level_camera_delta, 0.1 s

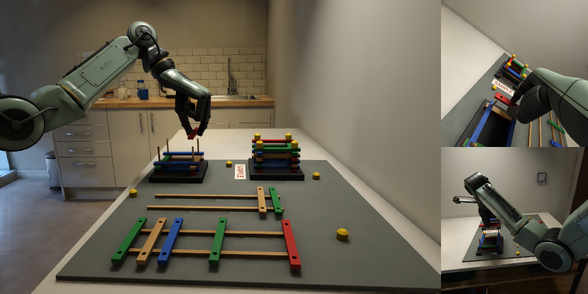R -73 150 732, 0 100 -1, 99 0 -13, 1, tips 20 43 148, 22 70 150, 8 54 76, -14 51 68. Base. Camera 284, 0 26 96, 100 2 0

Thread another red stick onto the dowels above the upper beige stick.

R501507499500499500499t502512496i502487496m500499501r500499501 B500500500
